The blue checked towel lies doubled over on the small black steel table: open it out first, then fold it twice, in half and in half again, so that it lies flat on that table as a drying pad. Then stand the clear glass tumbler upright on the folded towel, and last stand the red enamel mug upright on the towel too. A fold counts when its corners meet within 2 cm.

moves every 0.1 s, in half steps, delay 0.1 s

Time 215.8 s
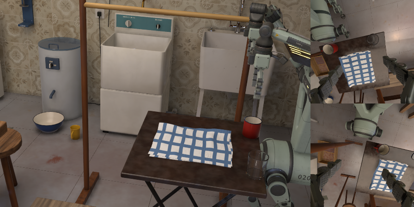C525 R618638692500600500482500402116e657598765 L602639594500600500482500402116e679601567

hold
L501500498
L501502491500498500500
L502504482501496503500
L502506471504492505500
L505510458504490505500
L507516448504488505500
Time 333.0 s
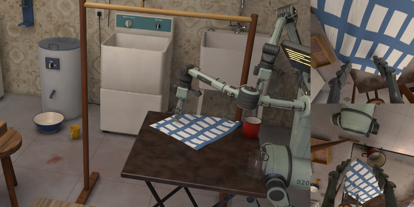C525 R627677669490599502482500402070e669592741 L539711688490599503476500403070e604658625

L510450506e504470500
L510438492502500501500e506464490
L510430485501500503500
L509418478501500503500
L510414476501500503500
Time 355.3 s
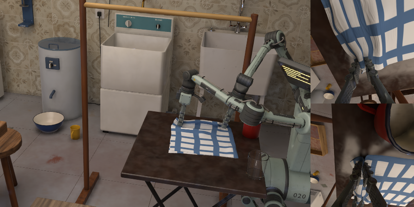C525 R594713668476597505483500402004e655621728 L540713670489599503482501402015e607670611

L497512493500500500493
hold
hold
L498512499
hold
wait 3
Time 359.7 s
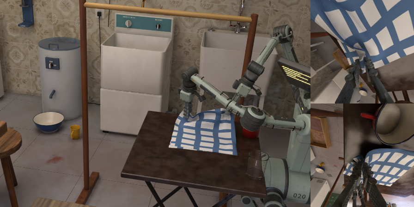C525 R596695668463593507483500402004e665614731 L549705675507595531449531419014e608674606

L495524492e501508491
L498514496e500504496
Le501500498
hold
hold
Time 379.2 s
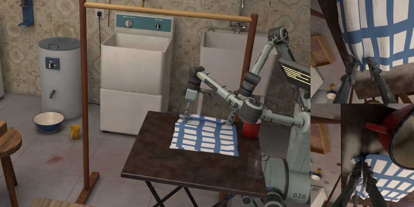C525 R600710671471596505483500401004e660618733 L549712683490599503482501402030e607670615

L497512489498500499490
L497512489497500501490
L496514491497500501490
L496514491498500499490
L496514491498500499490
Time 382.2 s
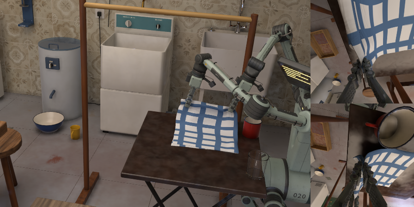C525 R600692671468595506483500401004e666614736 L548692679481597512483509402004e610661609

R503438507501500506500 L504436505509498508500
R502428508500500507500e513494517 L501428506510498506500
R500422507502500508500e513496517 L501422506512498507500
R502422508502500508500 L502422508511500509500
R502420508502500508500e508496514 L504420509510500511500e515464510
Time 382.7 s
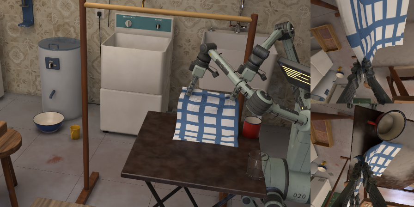C525 R600673672462592507483500401004e670612739 L549673680474594521483517403004e613654610

R502420513500500507500e504498517 L503420514508498510500e515462514
R502424515501500506500 L502422515507498507500e514464523
R502422515502500508500e509496508 L502424515507498507500
R502424515502500508500e501502510 L504426517509498508500
R501432517501500506500 L502430515507498507500
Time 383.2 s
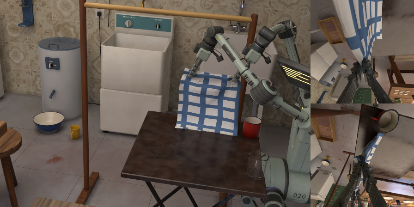C525 R601651676455589508483500401004e672611743 L550651684466590528483523404004e617644616

R500446512501500506500 L501444510506498506500
R502460508 L502460508504498505500
R500480504 L500480504
R499494502
L498500499
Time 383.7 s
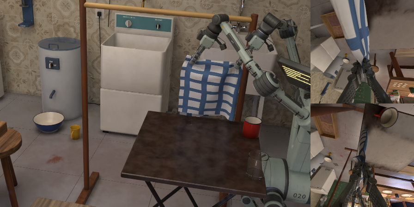C525 R601640679453588508483500401004e673610743 L550640687463588530483526405004e619640621

hold
hold
hold
hold
hold
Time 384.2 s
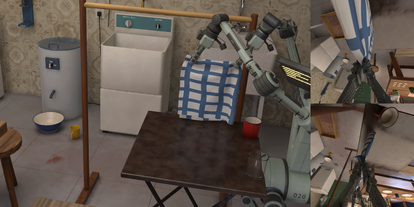C525 R601640679453588508483500401004e673610743 L550640686463588530483526405004e619640621

hold
hold
hold
hold
hold
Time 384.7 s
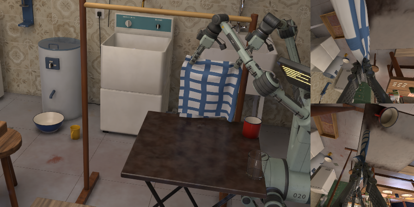C525 R601640679453588508483500401004e673610743 L550640686463588530483526405004e619640621

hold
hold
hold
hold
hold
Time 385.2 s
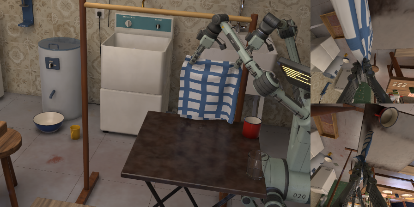C525 R601640679453588508483500401004e673610743 L550640686463588530483526405004e619640621

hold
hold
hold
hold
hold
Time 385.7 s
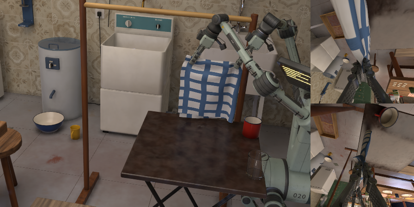C525 R601640679453588508483500401004e673610743 L550640686463588530483526405004e619640621

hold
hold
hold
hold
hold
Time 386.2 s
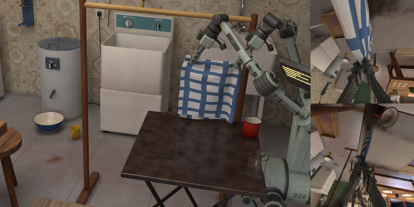C525 R601640679453588508483500401004e673610743 L550640686463588530483526405004e619640621

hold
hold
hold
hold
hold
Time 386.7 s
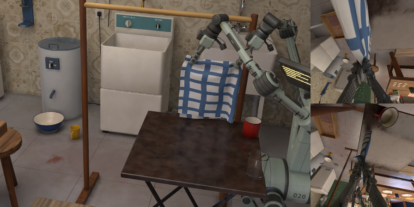C525 R601640679453588508483500401004e673610743 L550640686463588530483526405004e619640621

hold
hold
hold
R503502521501500503500 L505502522505500503500
R509502543500500507500e510502551 L509502543511498505500
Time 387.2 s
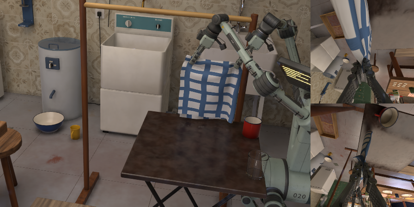C525 R601640679453588508483500401004e674610745 L550640687462587531483526405004e619640620

R511502561501500510500e509508569 L511504558513498506500
R514504565502500508500e513508570 L513504562515498507500
R512508560501500506500e509512565 L512508560514498504500
R512512552501500506500e501518559 L510512551511498502500
R507522545502502504500e501520552 L509522543509500501500
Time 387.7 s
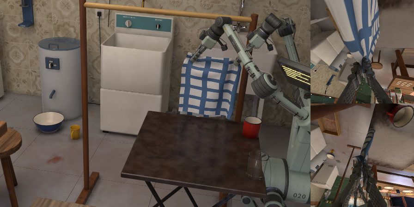C525 R604641695446584509483500401004e676614763 L553641703458581540484537408004e617643621

R506528536501502503500 L505530534507500500500
R503536518500500500500 L501538517505502496500
R501542506500500496500 L500542504501502494500e492516486
R499544497 L498544496499502494500
R500536496499500497500 L500536496499502497500
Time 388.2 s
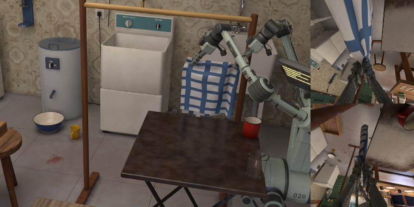C525 R605651701446583510483500401004e675617770 L554651708460581543484541410004e614648619

R499520497499500497500 L501522498499502497500
hold
hold
R502500501
hold
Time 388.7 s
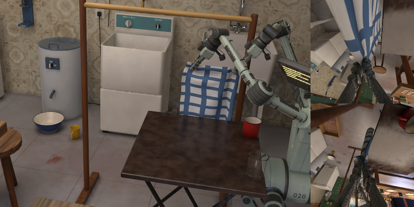C525 R605655701447584510483500401004e675617770 L554655708462581543484540410004e614649618

R500500500
L500500500
hold
Re507496497
Re524484491
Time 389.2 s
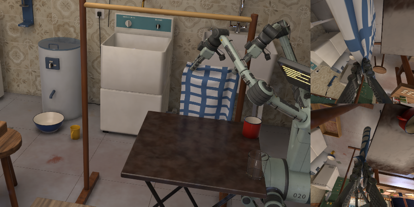C525 R605655701447584510483500401004e675617770 L554655708462581543484540410004e614649618

Re541474483
Re550470477
Re550472472
Re547476473
hold
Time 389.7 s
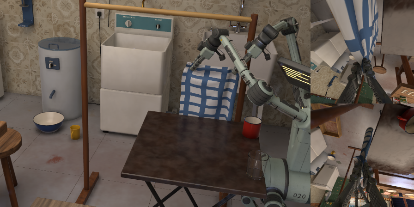C525 R605655701447584510483500401004e687610764 L554655708462581543484540410004e614649618

Re511494493
hold
hold
hold
hold
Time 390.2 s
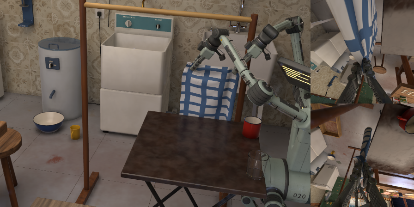C525 R605655701447584510483500401004e689609763 L554655708462581543484540410004e614649618

R496500476498500499500e479502492 L495500478497500498500
R492502453496500500500e458506481 L491502454492502497500
R488504436497500498500e443510474 L486502435489502498500
R487504430495500497500e435516469 L487502430488502497500
R486506428494500499500e440516465 L488504429488502497500
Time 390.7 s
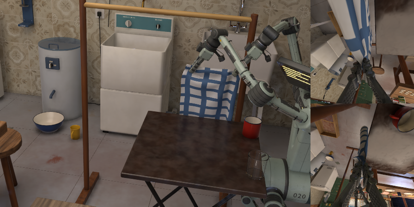C525 R604655690448585507483498402004e677611757 L552655697463585538483535408004e615649613

R486508428494500499500 L486508428488502497500
R486510428492500497500 L488510429487500499500
R488516429492498497500 L487514430487500499500
R488518429492498497500 L486516432486502496500
R488520429492500497500e479506447 L485518429486500496500
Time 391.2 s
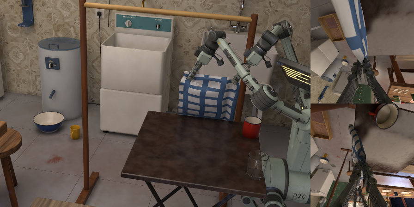C525 R600659670450587502483493402004e666614743 L548658678466589529483524404004e616651606

R487524433492500497500e481508451 L487522433487500499500
R489528439493498496500e478512456 L490528437488502497500
R488534443492498495500 L490534444489502495500
R490540449492498495500 L490540449490500494500
R490542451494498494500 L490544451490500494500e503512480
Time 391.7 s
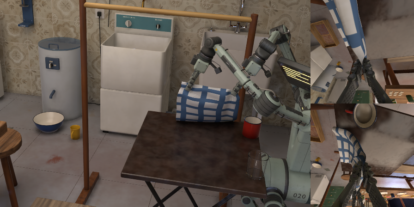C525 R596667653454589496483487402004e660618731 L545666660469593519482514403004e617655599

R491542454494498494500 L490544456490500494500
R492538460493498496500 L492536460492500495500
R496530469495500497500 L493530470493500496500
R499518483 L497516482
R499506494
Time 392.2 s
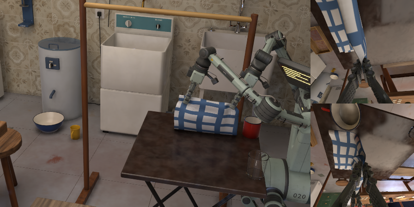C525 R595677642459591492483483403004e655622724 L543676650474596512483507402004e617658595

hold
hold
hold
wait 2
Re516486493
Re533476485
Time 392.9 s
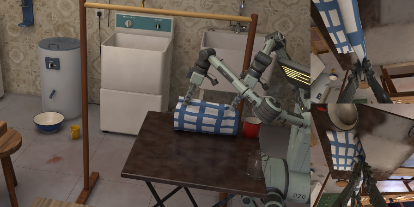C525 R594677642459591491483483403004e656621724 L543676649474596512483507402004e617658595

Re540474480 L500500500
Re540478478
Re528484485
L500500500
hold
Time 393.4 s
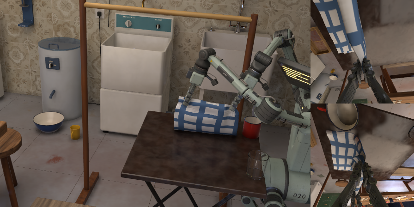C525 R594677642459591491483483403004e664616719 L543676650474596512483507402004e617658595

hold
hold
R498516487497498498500 L497516486498500499500
R495534474492498497500 L494534472498500496500
R491544466489500498500 L490544463499500494500
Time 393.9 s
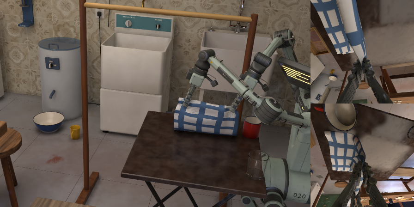C525 R594681639460591489483481403004e662618718 L542680647475596511483506402004e617660593

R492544467488500497500e484516488 L491544461498502496500
R493542465488498497500e483516485 L493544462498502496500
R493542465489498498500 L492542460496500495500
R492538467489498498500 L491538461497500493500
R492536467489498498500 L493536462
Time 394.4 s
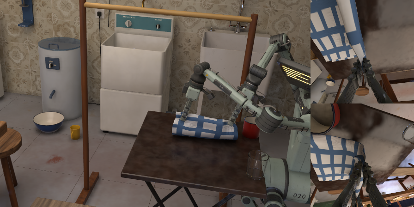C525 R592692629462590479484471406004e657623715 L540692636480598509482505402004e618666588

R492534467488500500500 L493534462499500497500
R494532468488500500500 L493532462499500494500
R495530471488498500500 L492530467e504506490
R495526474489498498500 L492528471498500496500
R498514485 L496514481
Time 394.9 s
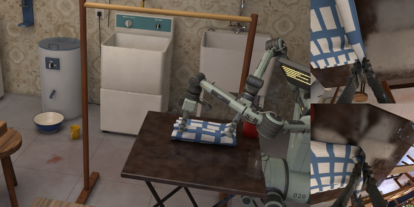C525 R590701621464588470484462409004e652628712 L537701626483598508482505402004e619669584

hold
hold
hold
hold
R498502499499500502500 L498502492497500501500
R498504499496500502500 L497504482493500503500
